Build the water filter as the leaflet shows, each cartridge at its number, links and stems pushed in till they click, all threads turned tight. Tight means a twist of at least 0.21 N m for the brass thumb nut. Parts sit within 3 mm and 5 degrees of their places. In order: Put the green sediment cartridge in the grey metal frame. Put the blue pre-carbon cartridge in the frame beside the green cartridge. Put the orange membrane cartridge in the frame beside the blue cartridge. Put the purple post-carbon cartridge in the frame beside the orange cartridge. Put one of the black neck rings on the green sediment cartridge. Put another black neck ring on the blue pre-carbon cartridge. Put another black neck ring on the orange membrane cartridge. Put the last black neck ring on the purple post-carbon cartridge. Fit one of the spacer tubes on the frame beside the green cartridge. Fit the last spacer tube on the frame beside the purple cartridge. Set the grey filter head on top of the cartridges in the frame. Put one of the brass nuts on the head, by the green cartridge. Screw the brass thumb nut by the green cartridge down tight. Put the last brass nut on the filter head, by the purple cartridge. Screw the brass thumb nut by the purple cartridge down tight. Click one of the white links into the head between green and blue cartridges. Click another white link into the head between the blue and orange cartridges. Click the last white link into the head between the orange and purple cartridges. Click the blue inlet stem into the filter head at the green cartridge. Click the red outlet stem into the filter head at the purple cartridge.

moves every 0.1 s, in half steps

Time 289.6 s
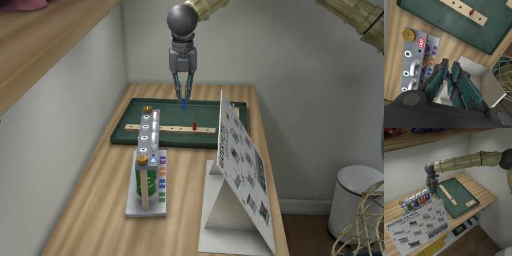C528 R496625535501600500600499506010e577536615

R461470402e467502411
R463470399e469504408
R461472402e470508406
R461474400e472512404
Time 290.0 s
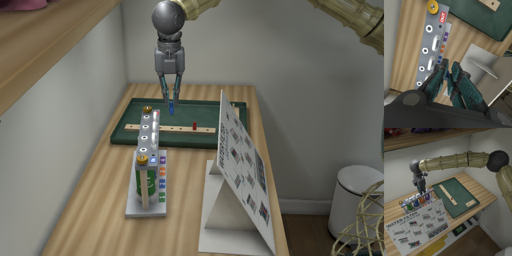C528 R486617512501600500600499506010e570537595

R461482402e473518401
R465494411e477522409
R471508420e481528418
R475524438e482532434
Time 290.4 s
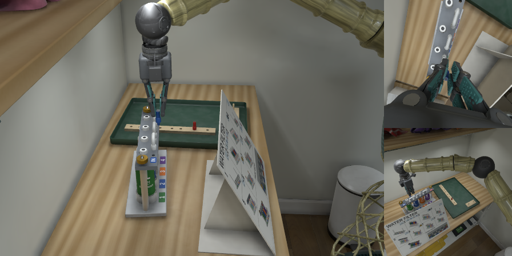C528 R478616492501600500600499506010e564542574

R480538453e484534450
R486550470e485532468
R492556483e487528484
R498544492
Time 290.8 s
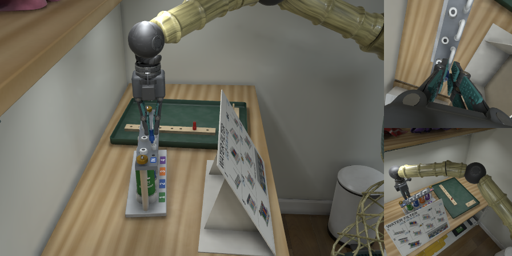C528 R475624485501600500600499506010e561549566

R500528498
R500516500
R500508500
hold
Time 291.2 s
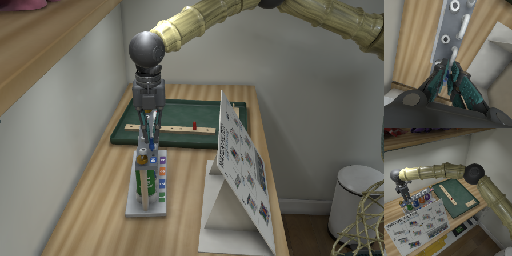C528 R475630484500600500600500506010e561551566

hold
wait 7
R502500498
R505502493
R506504491
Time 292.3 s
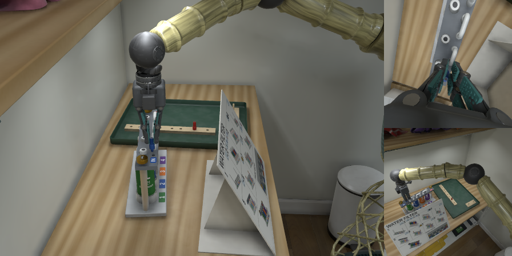C528 R475630484500600500600500506010e561551566

R505506493498500500500
R502508498
R502510500
R502512498
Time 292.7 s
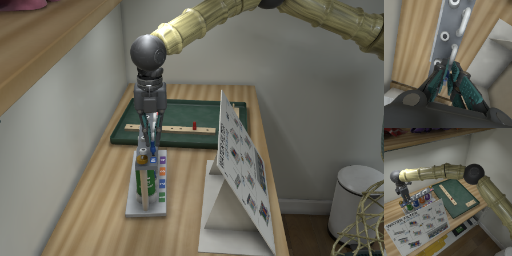C528 R476632483500600499600500506010e560551566

R500512498
R500510500
R500506500
hold
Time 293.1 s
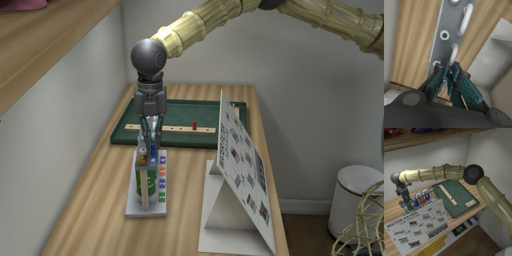C528 R476634483500600499600500506010e560552566

R500500500
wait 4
R500500502
hold
R500500500
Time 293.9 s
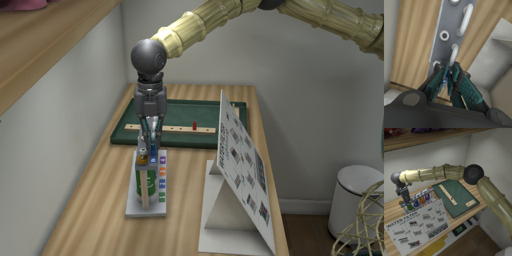C528 R476635483500600499600500506010e560552566

hold
R500500500
R500502500
R500508500
R500512500
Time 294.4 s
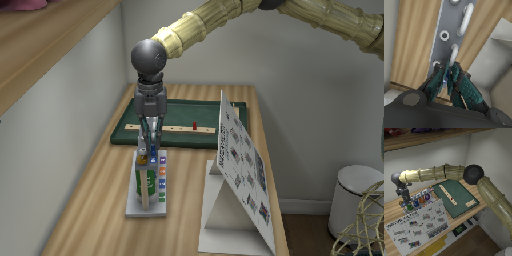C528 R476635483500600499600500506010e560552566

R500514500e494512501
R500520500
R500524500
R500528500
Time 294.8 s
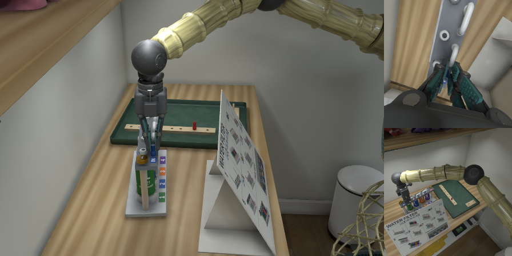C528 R476635483500600498600501506010e560553567

R500532500
R500538500
R500542500
R498502498502500500500
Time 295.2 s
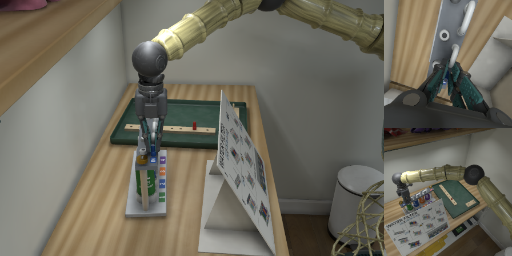C528 R476636483499600497600501506011e559553567

hold
R498496500502500500500
hold
hold
hold
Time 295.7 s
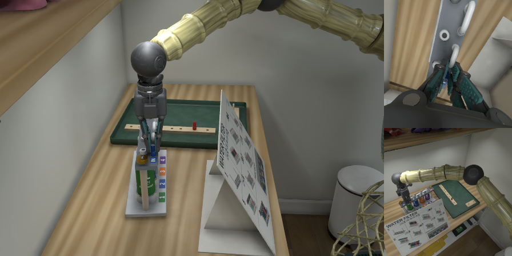C528 R476636483500600498600500506010e560553566

R500490500502500500500
R500486500
hold
hold
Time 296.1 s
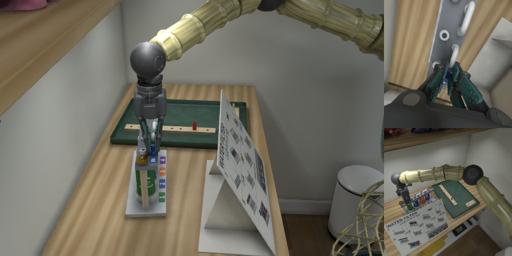C528 R476636483501600499600499506010e560553566

R502498500
hold
hold
hold
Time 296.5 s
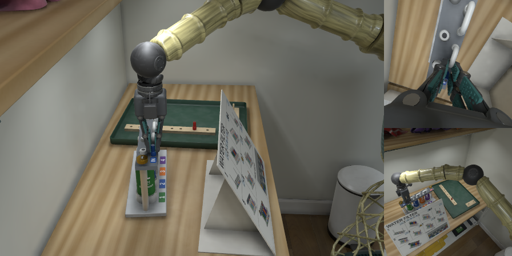C528 R476636483500600499600500506010e560552566

R500500500
hold
hold
hold
R500500500500500500511
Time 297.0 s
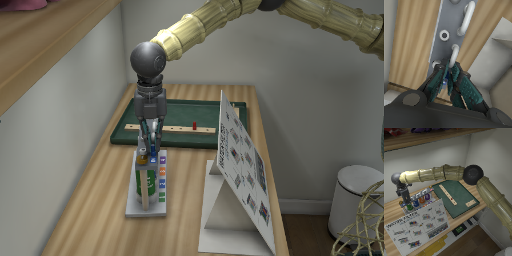C528 R476636483500600499600500506010e560553566

hold
hold
hold
R502494500
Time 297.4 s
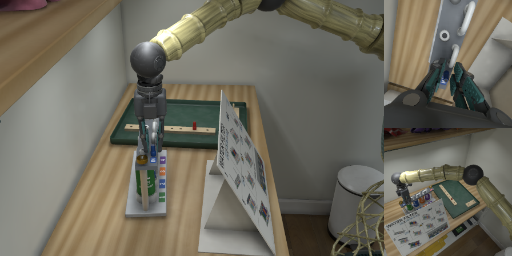C528 R476636483500600499600500506022e560553566

R502478500
R500460502
R503444505
R505438513500500500510e511472514
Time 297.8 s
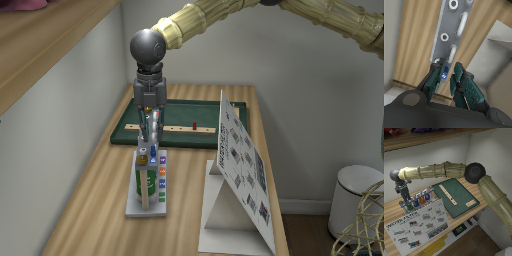C528 R476629483500600499600500506021e561549566

R508448531e511474532
R513466552e515470552
R519486574e517470572
R525502591500502500500e518474588
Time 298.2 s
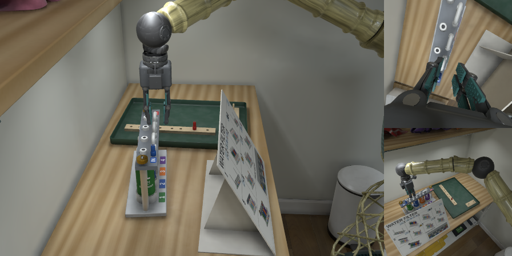C528 R480621496500600499600500506032e565542577

R527516599e519482592
R527524601502502500500e521488592
R527524599502504498500e523492589
R527524599e524494587
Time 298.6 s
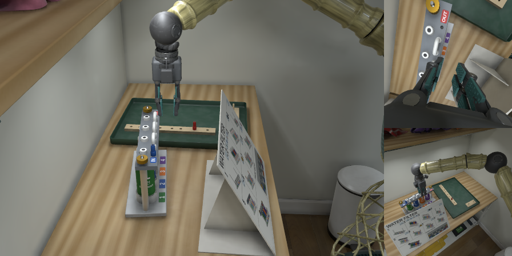C528 R485626518500600499600500503032e569539597

R527524601500502500500e528494586
R528524598500502500500e530498584
R528526598e531500581
R527524599502504500500e533502579
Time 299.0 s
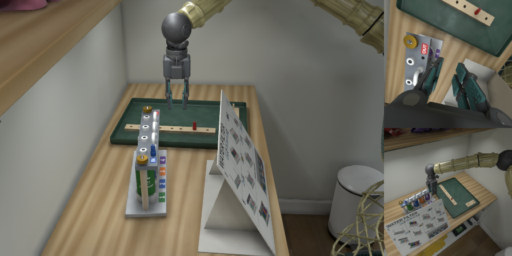C528 R491632540499600499600501502032e576538615

R527524599e534504577
R527524599e536508576
R527526599500502498500e538510574
R527528601500504498500e540512573
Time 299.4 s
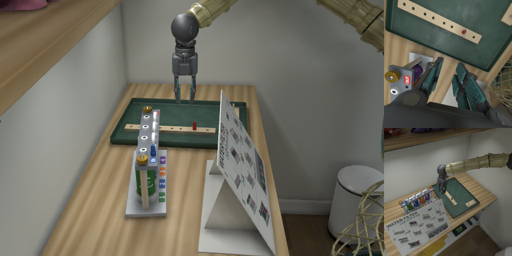C528 R496637559499600499600501500032e584540632

R527532599502504500500e539516570
R525536593e536520566
R524546585502502500500e533524559
R520554576e524526548
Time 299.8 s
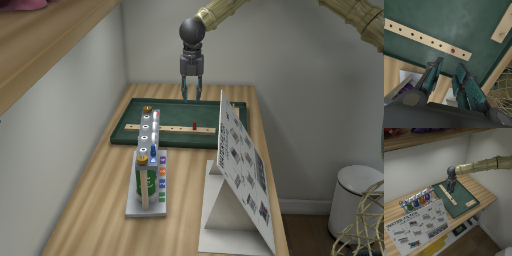C528 R503646581499600500600501498032e592544647

R516562560500502500500e516528536
R513566544e505530525
R508566527e495530513
R503558514e489526504
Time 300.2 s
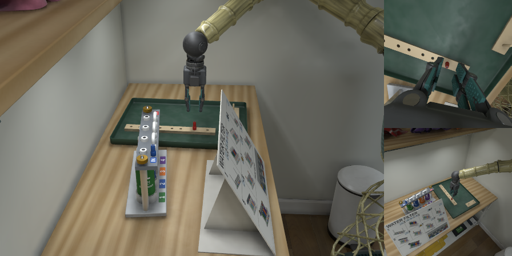C528 R505660589500600499600500497032e594550653

R501542504
R502524502
R502510498
R502506498
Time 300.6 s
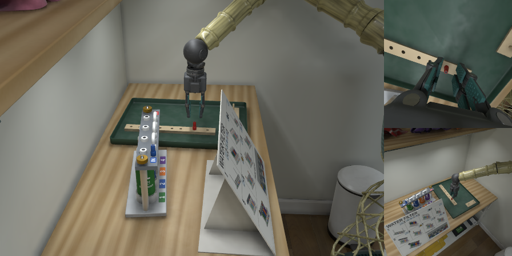C528 R505666590499600500600501497032e592553653

hold
hold
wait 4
R500498498
hold
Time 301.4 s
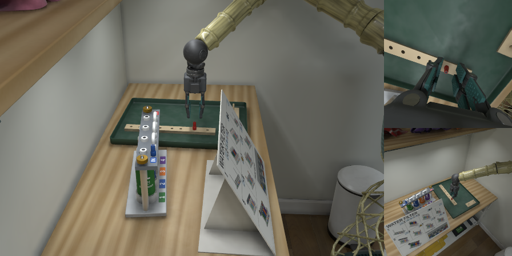C528 R505666590499600500600501497032e592553653

hold
hold
R500508498500500498500
R500518498
R500530498502500498500
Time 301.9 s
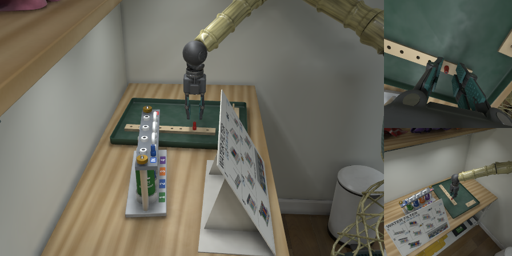C528 R505668590500600499600500497032e591554652

R500534500e487518497
R500528500
R500520500
hold
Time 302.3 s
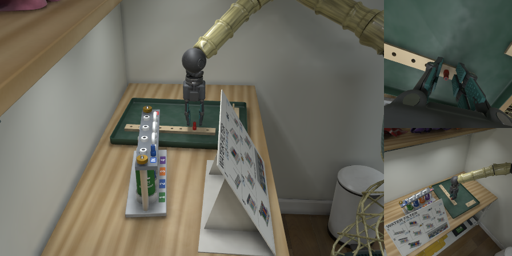C528 R505674590501600500600499497032e589557651

hold
R502498498500500500468
hold
R500500500
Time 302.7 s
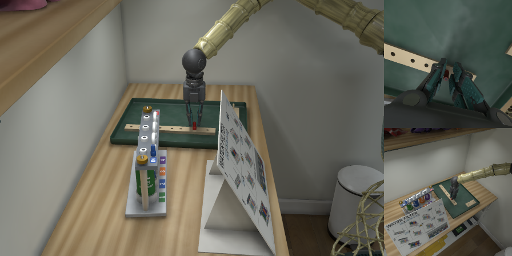C528 R505674590501600500600499497011e588557651

hold
hold
hold
R502486498
R500470498
